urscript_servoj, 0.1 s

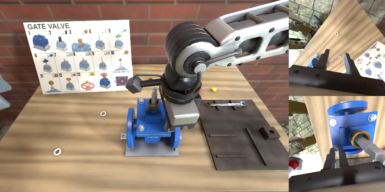R joints 105 28 -102 127 -82 78 0, 298 -65 163, 0 0 -100, 99 12 0, 12. L joints 145 73 -122 130 -66 97 -7, 301 284 274, 0 0 -100, 87 50 0, 43. Torso joints 354. Base. Head 0 49. Camera 118 0 477, 66 0 -75, 0 -100 0
servoj([1.8408, 0.4954, -1.7858, 2.2241, -1.4258, 1.3653, -0.0058]) # right
rq_move(227) # right
servoj([2.5360, 1.2755, -2.1371, 2.2611, -1.1435, 1.6943, -0.1151]) # left
rq_move(156) # left
set_torso([0.354])
set_base([0.000, 0.000, 0.0000])
set_head([0.0001, 0.8492])

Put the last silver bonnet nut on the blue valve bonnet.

servoj([1.8497, 0.4902, -1.7961, 2.2281, -1.4225, 1.3521, 0.4098]) # right
rq_move(239) # right
servoj([2.5356, 1.2751, -2.1371, 2.2597, -1.1432, 1.6946, -0.1161]) # left
